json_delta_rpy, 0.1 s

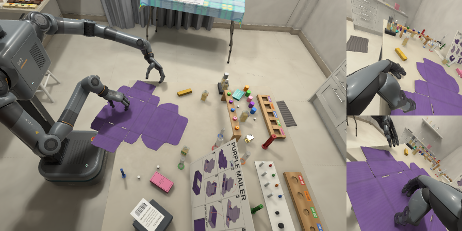R 470 5 27, 2 -2 -100, 100 6 2, 56, tips 17 10 123, 27 83 125, 6 83 124, -16 84 121. L 664 198 67, -20 -83 -52, -96 5 28, 72, tips 17 -3 124, 28 -92 125, 6 -92 124, -17 -92 121. Base. Camera 718 -746 941, 6 60 -80, 100 -2 6

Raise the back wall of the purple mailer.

{"right": {"position": {"x": 0.2, "y": -2.8, "z": 0.0}, "rotation": {"roll": 0.0, "pitch": 0.0, "yaw": -1.2}, "grip": 0.59}, "left": {"position": {"x": -4.4, "y": -1.3, "z": 0.2}, "rotation": {"roll": 4.3, "pitch": -2.6, "yaw": -2.4}, "grip": 0.72, "ring": {"ring_x": 0.1, "ring_y": 1.5, "ring_z": 0.0}}}
